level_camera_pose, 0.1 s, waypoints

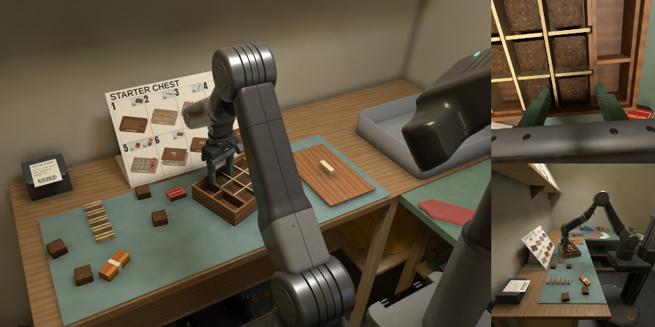R -56 832 1041, 0 100 0, -67 0 -74, 62. Base. Camera 1741, 1 60 80, 100 -2 0
R486708510500600500433500426062 B500500500

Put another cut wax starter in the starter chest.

B500501500
